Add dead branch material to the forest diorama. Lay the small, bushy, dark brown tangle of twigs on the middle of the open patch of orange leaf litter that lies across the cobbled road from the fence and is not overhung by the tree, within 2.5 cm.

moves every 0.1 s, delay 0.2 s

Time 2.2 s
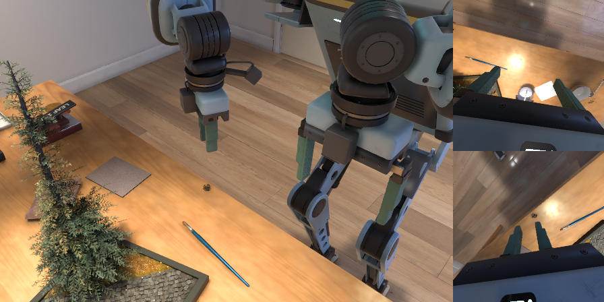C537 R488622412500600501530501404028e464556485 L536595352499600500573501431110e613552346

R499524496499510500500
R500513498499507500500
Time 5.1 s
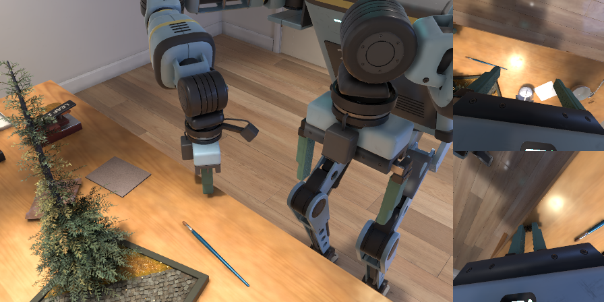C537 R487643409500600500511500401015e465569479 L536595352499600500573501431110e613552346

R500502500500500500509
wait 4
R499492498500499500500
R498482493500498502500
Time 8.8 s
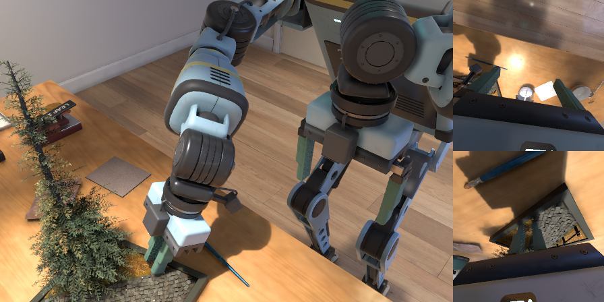C537 R466638358459590488552512415015e498575440 L536595352499600500573501431110e613552346

hold
hold
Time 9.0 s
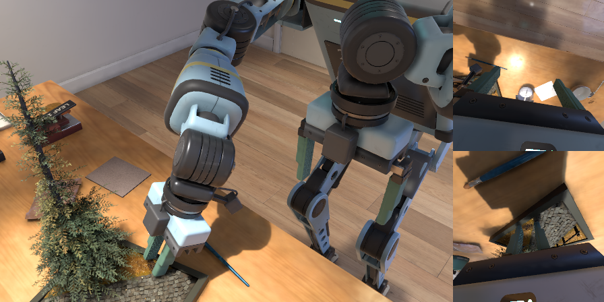C537 R466638358459590488552512415025e498575440 L536595352499600500573501431110e613552346

R500498500
R502491501
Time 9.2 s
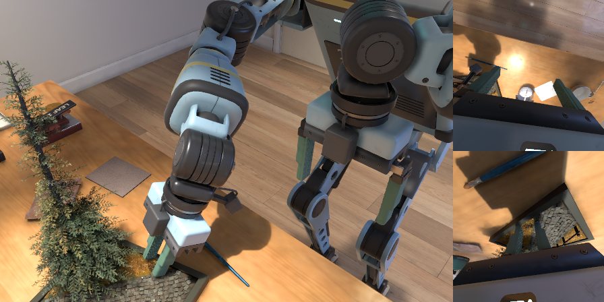C537 R466638358459590488552512415025e498575440 L536595352499600500573501431110e613552346

R505483502
R511475503
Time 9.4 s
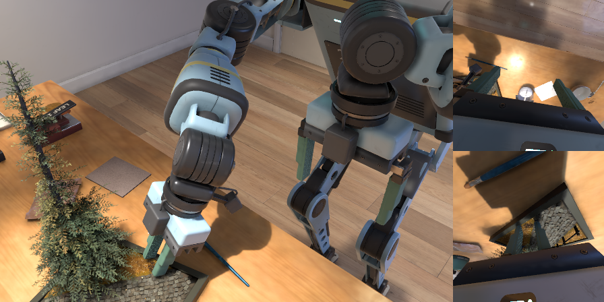C537 R466638358459590488552512415025e498575440 L536595352499600500573501431110e613552346

R518470505
R523467507501500500500
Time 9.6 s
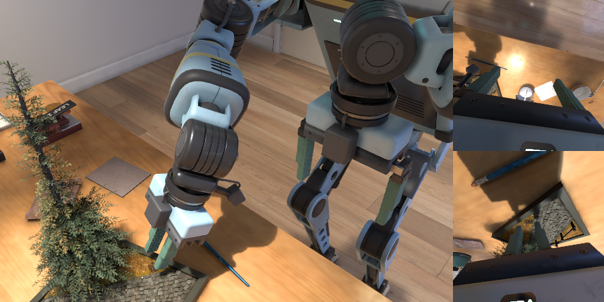C537 R468633359459590488552512415025e497572441 L536595352499600500573501431110e613552346

R524469508
R521474507
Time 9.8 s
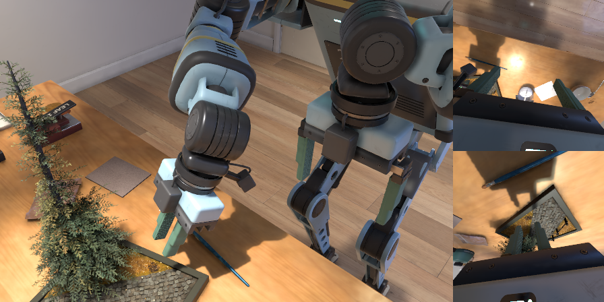C537 R473626360459590488552512415025e495567442 L536595352499600500573501431110e613552346

R517482505
R509490502
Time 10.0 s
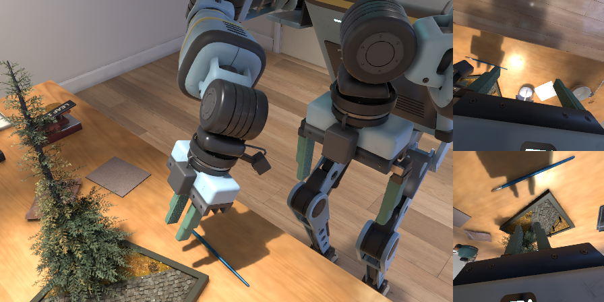C537 R478619362459590488552513415025e494562443 L536595352499600500573501431110e613552346

R503497501
hold
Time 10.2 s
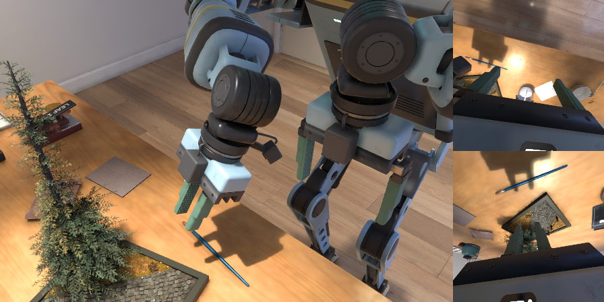C537 R481616362459590489552513415025e494559444 L536595352499600500573501431110e613552346

hold
hold
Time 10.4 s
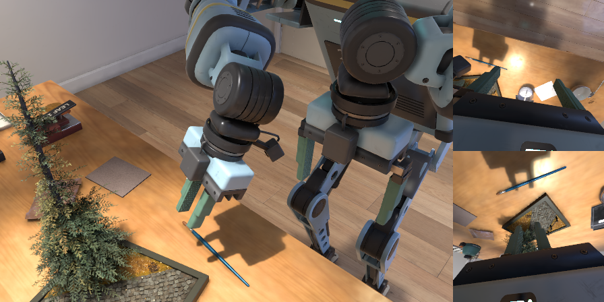C537 R481616363459591489552513415025e494558444 L536595352499600500573501431110e613552346

hold
hold
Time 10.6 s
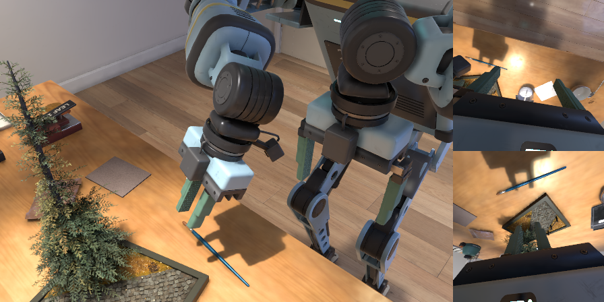C537 R481615363459591489552513415025e494558444 L536595352499600500573501431110e613552346

hold
hold
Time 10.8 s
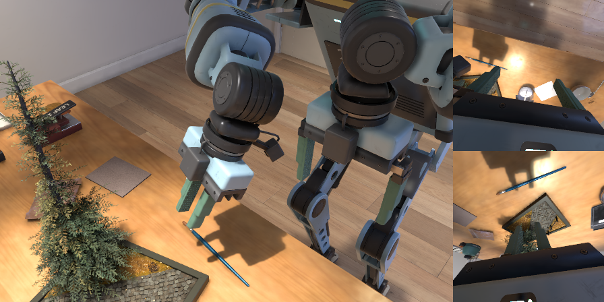C537 R481616363459591489552513415025e494558444 L536595352499600500573501431110e613552346

hold
hold
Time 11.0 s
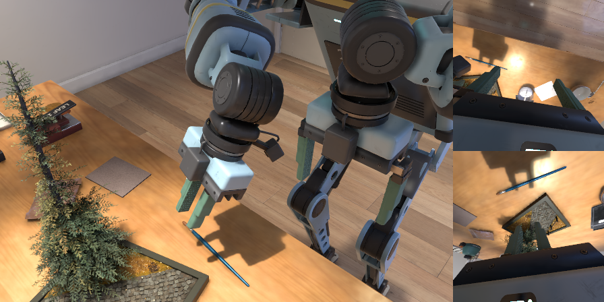C537 R481616363459591489552513415025e494558444 L536595352499600500573501431110e613552346

done
